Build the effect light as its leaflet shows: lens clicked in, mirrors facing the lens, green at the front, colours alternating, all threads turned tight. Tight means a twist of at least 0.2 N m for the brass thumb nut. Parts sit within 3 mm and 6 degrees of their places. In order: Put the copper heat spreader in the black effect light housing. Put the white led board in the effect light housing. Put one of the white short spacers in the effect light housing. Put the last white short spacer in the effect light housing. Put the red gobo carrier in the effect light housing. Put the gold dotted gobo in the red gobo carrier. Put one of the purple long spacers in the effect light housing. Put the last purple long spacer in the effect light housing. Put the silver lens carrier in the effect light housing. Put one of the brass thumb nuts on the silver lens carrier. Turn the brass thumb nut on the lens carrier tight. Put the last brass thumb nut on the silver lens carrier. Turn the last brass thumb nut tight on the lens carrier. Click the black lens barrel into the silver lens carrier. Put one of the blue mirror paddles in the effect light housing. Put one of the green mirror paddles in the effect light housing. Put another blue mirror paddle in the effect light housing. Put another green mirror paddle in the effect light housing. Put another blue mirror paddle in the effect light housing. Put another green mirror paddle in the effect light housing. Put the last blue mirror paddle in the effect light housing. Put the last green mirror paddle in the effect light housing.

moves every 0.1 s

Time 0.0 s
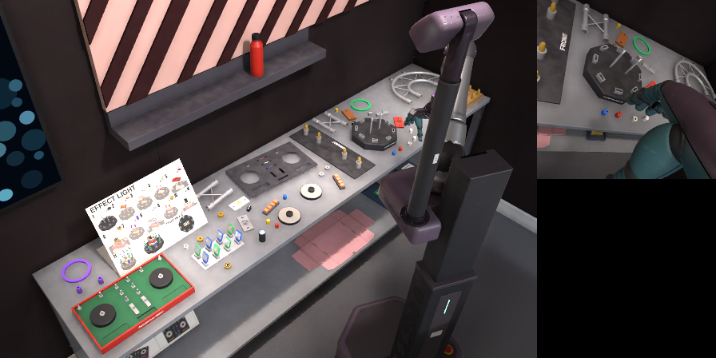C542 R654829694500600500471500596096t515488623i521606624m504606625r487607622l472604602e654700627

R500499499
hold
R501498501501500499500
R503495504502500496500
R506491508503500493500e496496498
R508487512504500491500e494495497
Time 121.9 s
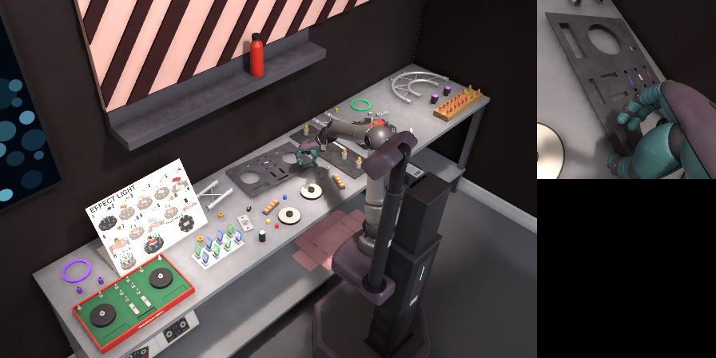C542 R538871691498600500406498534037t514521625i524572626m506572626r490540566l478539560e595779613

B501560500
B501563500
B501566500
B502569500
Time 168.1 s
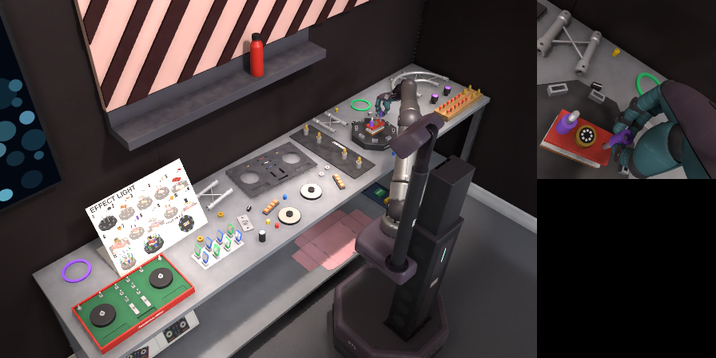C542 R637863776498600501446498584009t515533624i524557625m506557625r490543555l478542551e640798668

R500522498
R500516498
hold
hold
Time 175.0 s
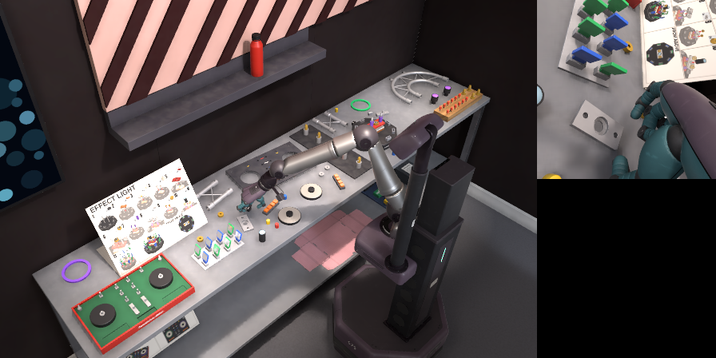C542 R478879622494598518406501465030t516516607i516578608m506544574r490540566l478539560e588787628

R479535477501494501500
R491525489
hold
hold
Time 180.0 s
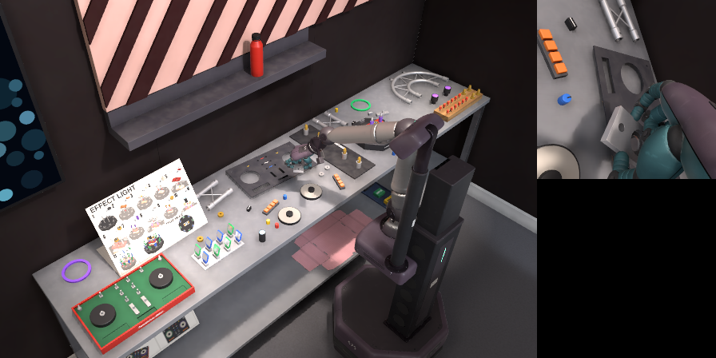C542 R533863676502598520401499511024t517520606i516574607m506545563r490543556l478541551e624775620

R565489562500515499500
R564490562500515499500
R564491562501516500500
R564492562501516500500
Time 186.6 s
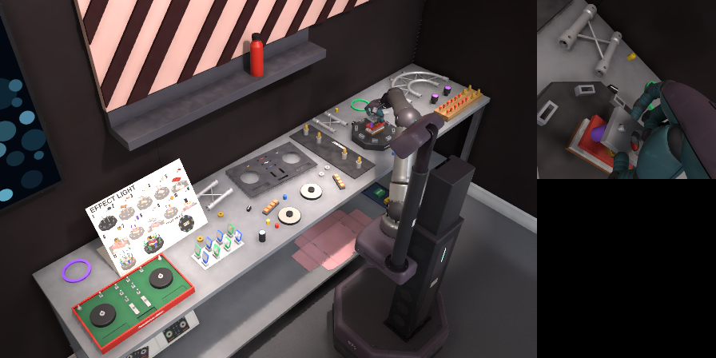C542 R628867770515598513440498580025t516520607i517574607m506545563r490543556l478541551e634790659

hold
hold
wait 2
R500502499
R500504499
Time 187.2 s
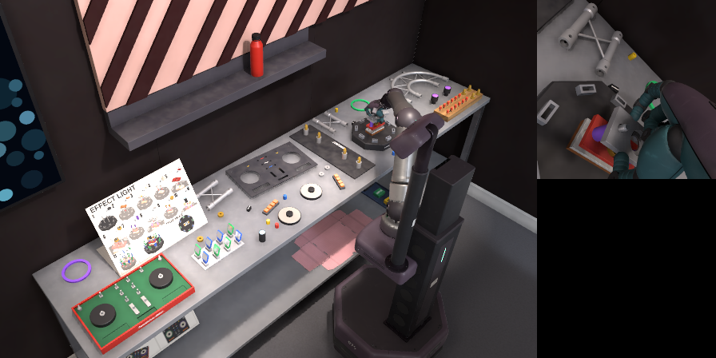C542 R628867770515598513440498580025t516520607i517574607m506545563r490543556l478541551e635790659

R500504499
hold
hold
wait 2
R500500499t501507499i500493498
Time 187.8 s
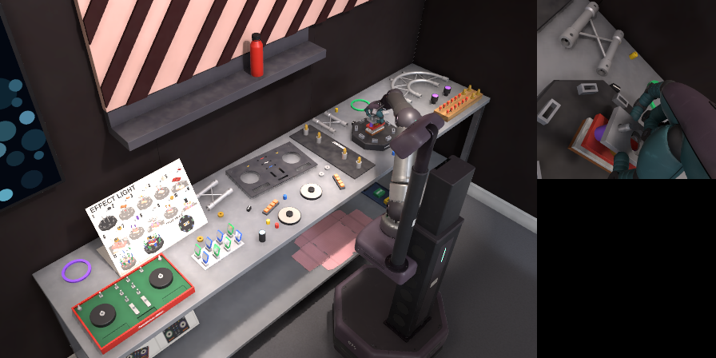C542 R628868770515598513440498580025t516520607i517574607m506545563r490543556l478541551e635790659

Rt500502499i500498499
Rt500499500i500501500
R500498499t499497500i500503500
R500486499t498495502i500505502
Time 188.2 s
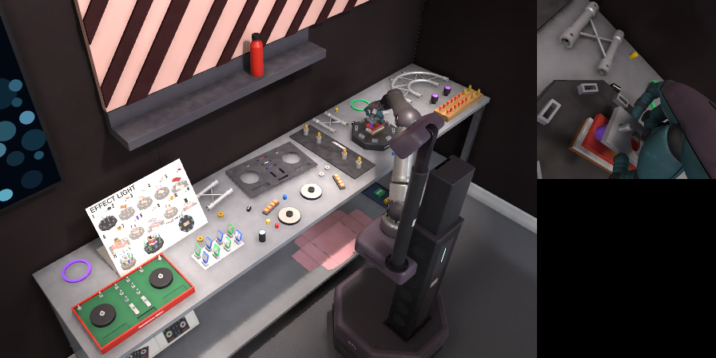C542 R628868770515598513440499580028t516518607i517576607m506545563r490543556l478541551e635790659

R501473499t499493503i499506504m500499505r500498504l500500503
R501461499t500496503i499504503m500498507r500499504l500499503
R500458499i499501501m500498508r500498507l501498506
R500467499m500500506r500499504l500499503
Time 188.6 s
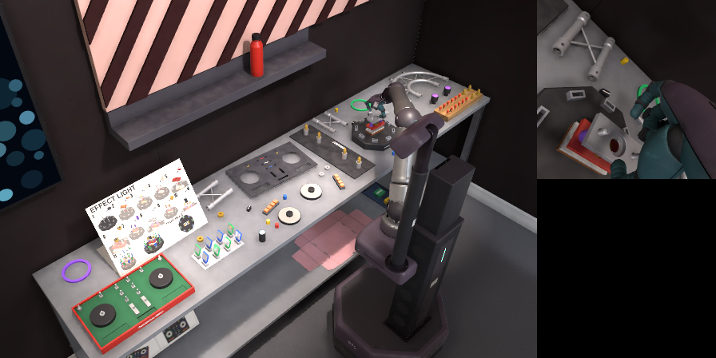C542 R628858770515598513440498580034t515513610i516581611m506543571r490541562l479540556e634788657

R500480499t500501500m500501504r500500503l500500503
Rt500501499r500500502l500500502
Rr500500502
Rm500500501r500500502
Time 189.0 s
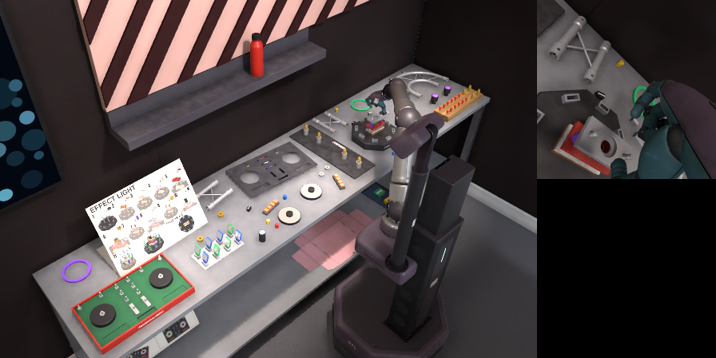C542 R628854770515598513440498580034t515514609i515581611m506544574r490541565l478540558e634788656

Rr500500502l500500501
hold
Rt500498504i500503505m500500504
Rt502492511i502511512m499505523
Rt500483514i503520513m499528544
Rt500479510i505520508m500552544r500499500l501499501
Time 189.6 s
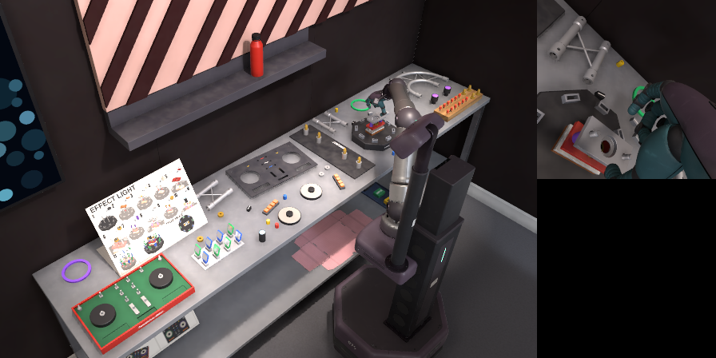C542 R629854770515598513440498580051t517505620i517594623m505549599r490541566l478540559e634788656

Rt502483503i506509503m501552526
Rt500492500i505503500m502537507
Rt499496499i503501500m501517500
hold
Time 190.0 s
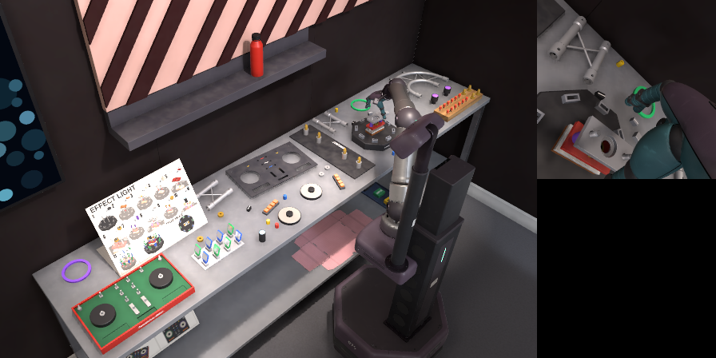C542 R628854770515598513440498580096t516488623i523603625m506604626r490540566l479539560e634788656

R498499498t499505501i501496500m500494500
R490497491500499500500t499512502i501488501m500489500
R478495482t500513501i500488500m500489500
R462495470500497501500t500512500i500490500m500489500
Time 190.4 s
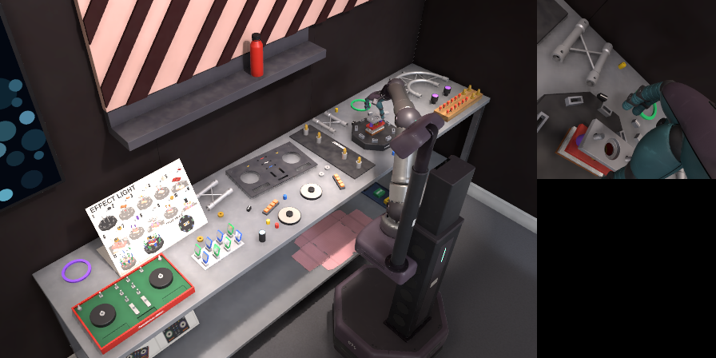C542 R626854768515598513440499580081t515498625i524593626m506595626r490540566l479539560e633787655

R448497460500496501500t500509500i500490500m500488500
R438500453499495502500t500511500i500488500m500488500
R433501449499495502500t500512500i500489500m500488500
R431503447498495502500t500510500i500489500m500488500
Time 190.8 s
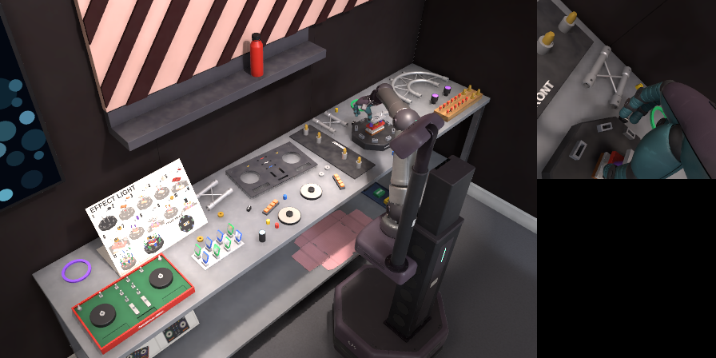C542 R608854755512598513436498577054t515512625i524580626m506581626r490540566l479539560e628781644

R430504446498495501500t500509500i500495500m500495500
R430505446498495501500t500502500i500496500m500496500
R430505446498495502500t500503500
R430505445498495502500t500502499i500497499m500497499l500500499
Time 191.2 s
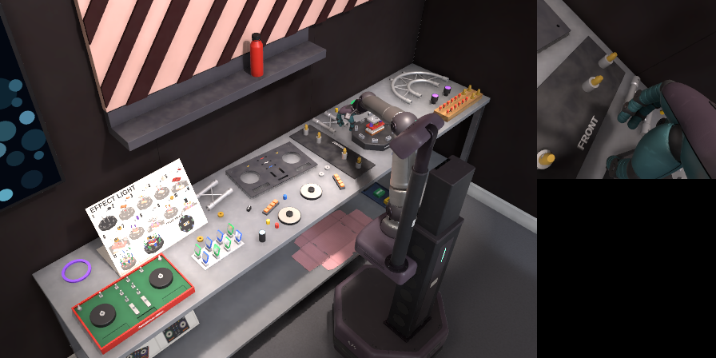C542 R586855738511599512432498574040t515518625i524573626m506574626r490540566l479539560e624777633

R431505445498495502500t500508499i500495499m500495499r500501498l500501498
R430506446498495502500t500501500i500501500m500500499r500501500l500501500
R431506446498495502500i500502500m500501500l500500501
R430507446498495502500r500500501
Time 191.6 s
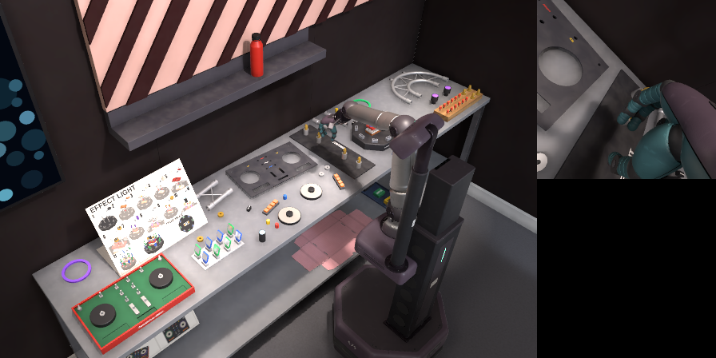C542 R564857722508599510429499570035t515522624i524572625m506572625r490541566l479539559e622776626

R430506446498495502500t500499500i500501500
R430507446498495502500
R430507447499495502500
R431508446499495502500
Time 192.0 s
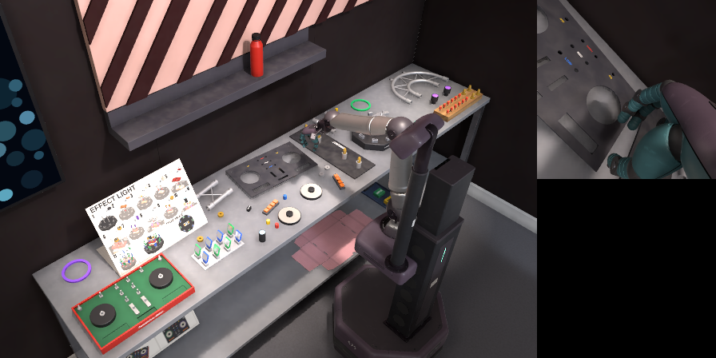C542 R542860705506599509425499566037t515521624i524573625m506572625r490541566l479539560e617776624

R431507446498495502500
R431508446498495501500
R431508447498495501500
R430509447498495501500
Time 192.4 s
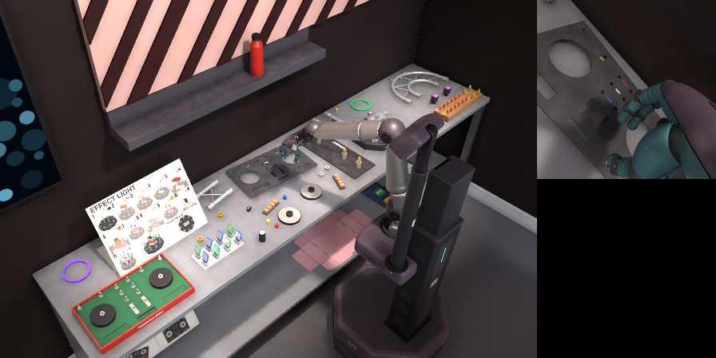C542 R520862688505600507422499562037t515521624i524573625m506572625r490541566l479539560e609778624

R431509447498495502500
R431509446498495502500
R431510446498495502500
R431510447498494502500
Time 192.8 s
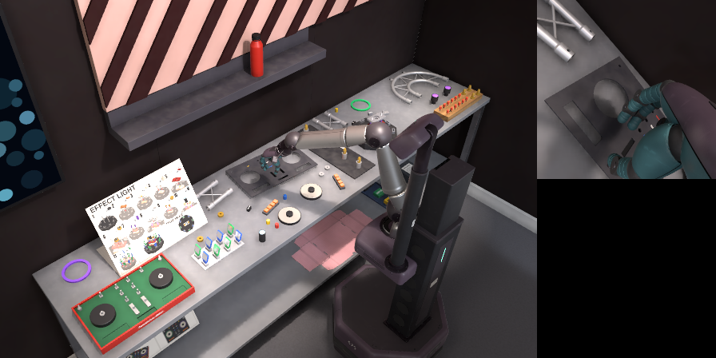C542 R498866672503600505418499558037t515521624i524573625m506572625r490541566l479539560e597782623

R431511447498495502500
R431511447498495502500
R431512447498495502500
R431513447498495502500
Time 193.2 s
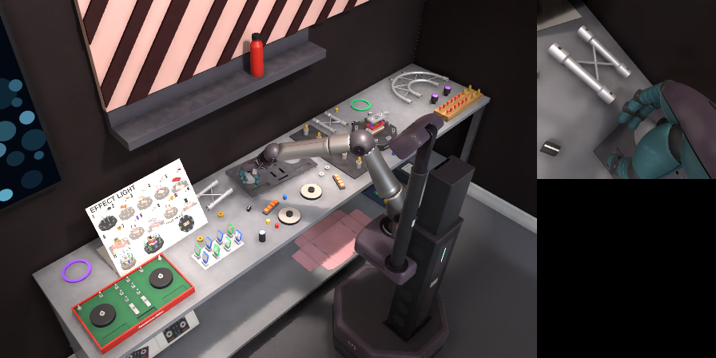C542 R475869655501600503415500553037t515521624i524573625m506572625r490541566l479539560e582789621

R432515448498495502500
R435517449498495502500
R440519453499495502500
R454521464
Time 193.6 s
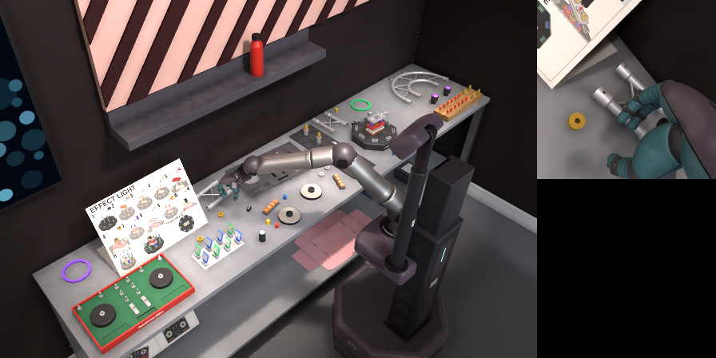C542 R454875639500600501413500548037t515521624i524573625m506572625r490541566l479539560e566802618

R470522476499498501500
R485517487
hold
hold
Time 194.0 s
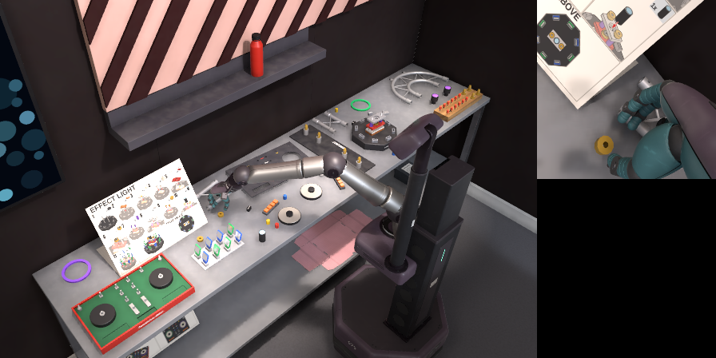C542 R447881633500600500412500547037t515521624i524573625m506572625r490541566l479539560e559810616

hold
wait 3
R502499501
R502498502
hold
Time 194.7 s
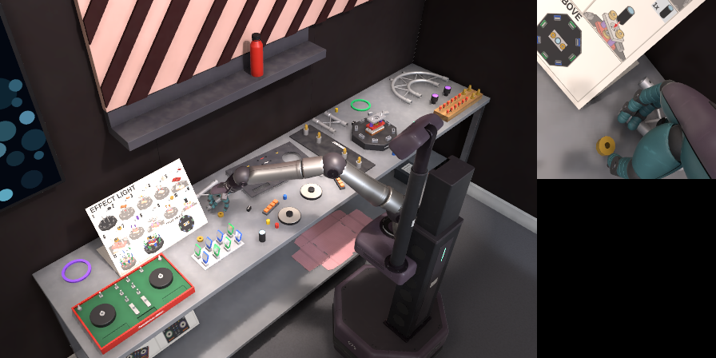C542 R446881633499600500412499547037t515521624i524573625m506572625r490541566l479539560e559810616

hold
hold
R502511500
R502522500
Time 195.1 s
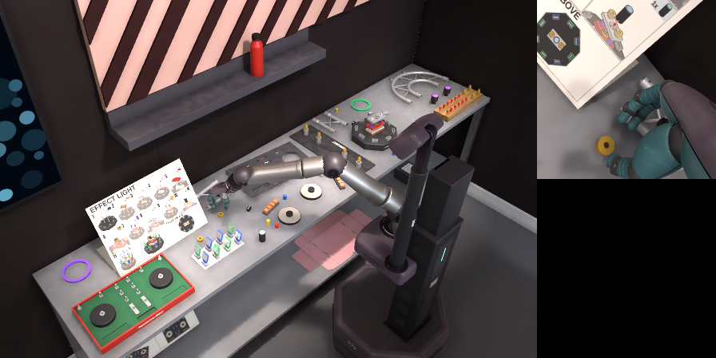C542 R447882633499600500412499547037t515521624i524573625m506572625r490541566l479539560e560810616

R502532499
R501532499
R501523499
R501513500
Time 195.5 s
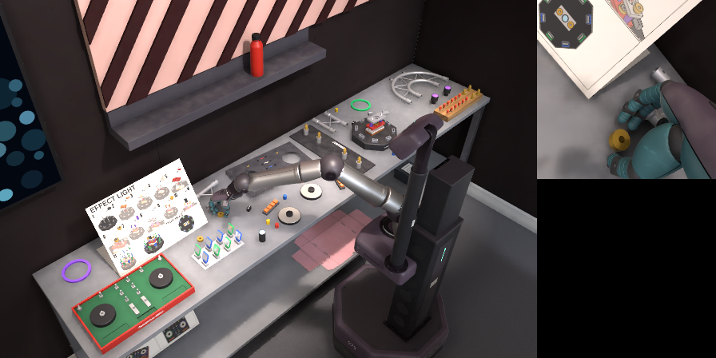C542 R447891633499600500412499547037t515521624i524573625m506572625r490541566l479539560e558813616

hold
hold
hold
hold
Rt500506500i500495500m500495500
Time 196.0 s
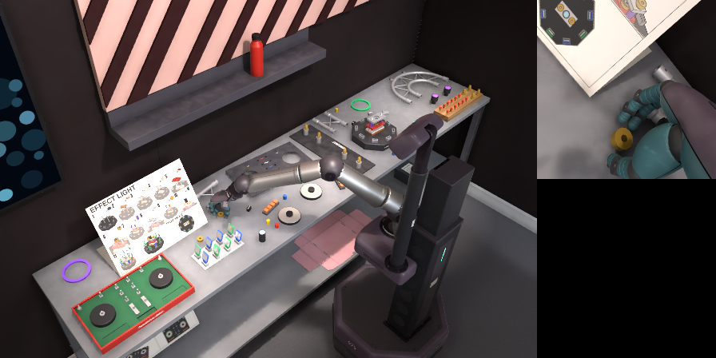C542 R447892633499600500412499547037t515521624i524573625m506572625r490541566l479539560e557813615

Rt500512500i500489500m500489500
Rt500512500i500489500m500489500
Rt500502500i500499500m500499500
Rt501508498i499498499m500498499r500500498l500500498
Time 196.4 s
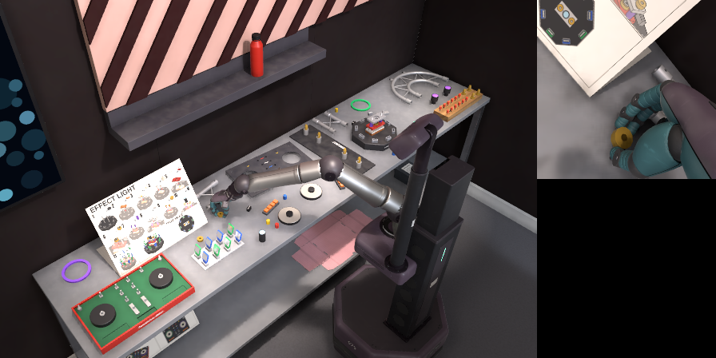C542 R447892633499600500412499547021t515529625i524565625m506565625r490541566l479539560e557813615

Rt502516495i499494498m500494497r500500497l501500497
Rt502520493i499490497m499491496
R501497500m499491496r500500497l501501497
R501488500t501518493i498488496m499490496r500500497
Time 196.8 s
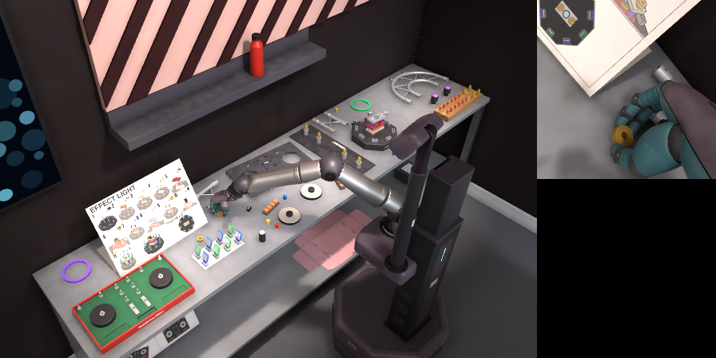C542 R447892633499600500412499547017t516533624i524565625m506564624r490541562l479540556e557813615

R503476501500499500500t501518494l500500498
R509461505500495500500r500500497l500500498
R519451510500488500500i499489497l500500498
R532446518500479500500
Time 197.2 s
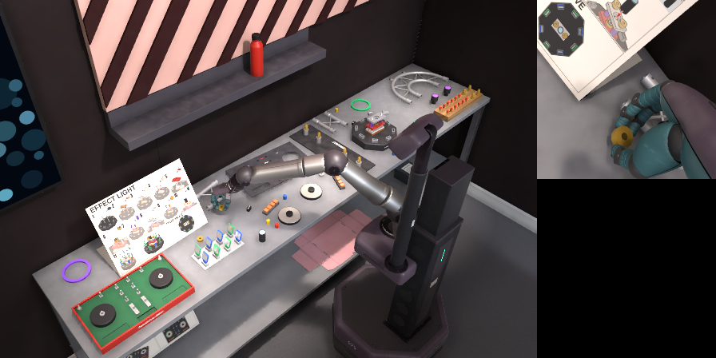C542 R449881635499600500409499541017t515532624i524564625m505563624r491540559l479540554e561809618

R545446526500471500500r500501497l500501498
R554450531500466501500
R559453534500462501500
R562458534500460500500r499501499l500501499
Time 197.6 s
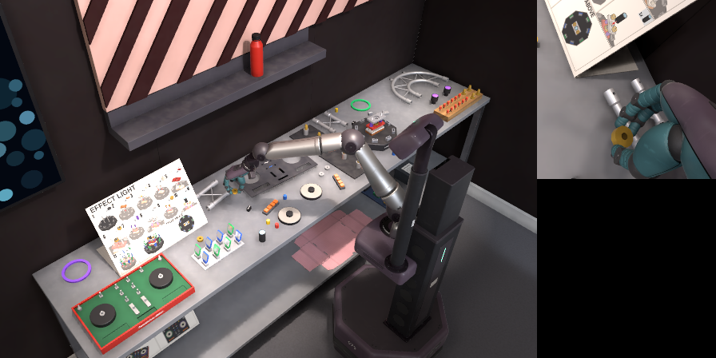C542 R465866645499600500400499506017t515532624i524564625m505563624r491541557l479541552e577796633

R563461535500459500500
R561465534500459500500
R558470533499461501500
R549480528499467501500
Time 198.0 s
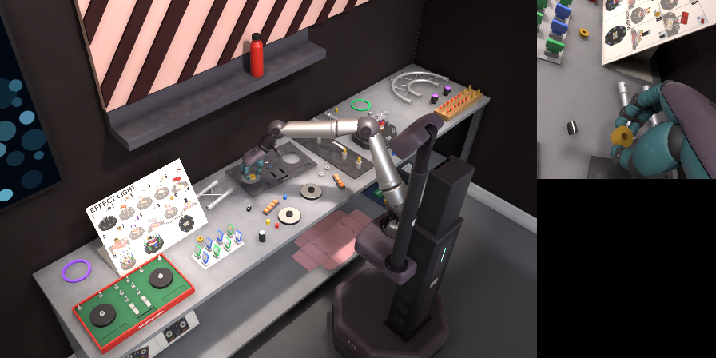C542 R484856655499600501406499465017t515532624i524564625m505563624r490542556l478542551e593793649

R538489522499475500500
R524496513499484500500
hold
R506499502
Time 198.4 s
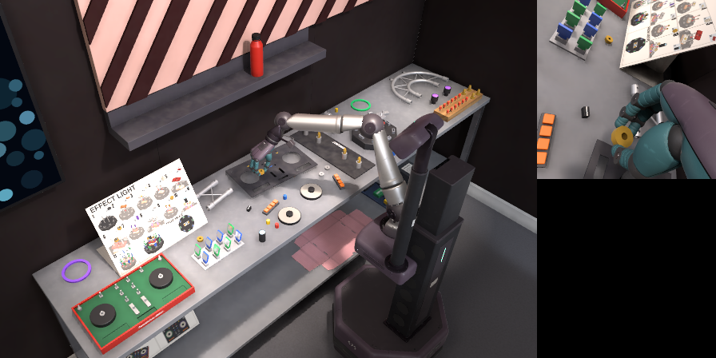C542 R491854660499600500414499449017t515532624i524564625m505563624r490542556l478542551e599794655

hold
hold
hold
B500499500
B500495500
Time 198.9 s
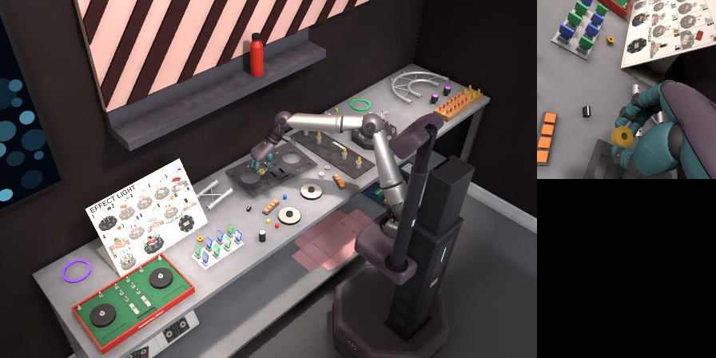C542 R491854660499600499414499448017t515532624i524564625m505563624r490542556l478542551e599794656

B500488500
B501479500
B501470500
R502499501 B501462499
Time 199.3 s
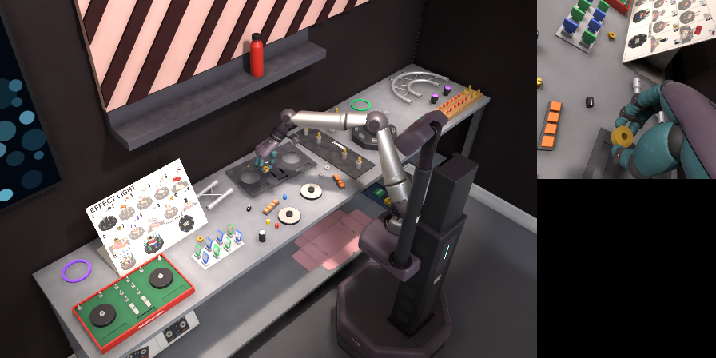C542 R497854665499600500414499448017t515532624i524564625m505563624r490542556l478542551e605794661

B501454499
B501448499
B502442500
B502438500
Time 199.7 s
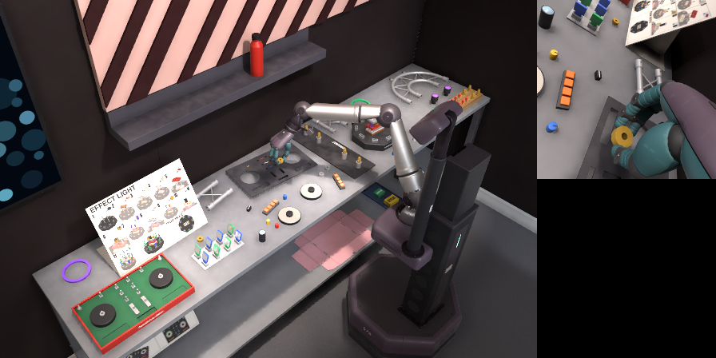C542 R514854680499600500414499449017t515532624i524564625m505563624r490542556l478542551e621794676

Ri498489496m501492497r500501499 B502434499
B501431499
B502429499
B502428499
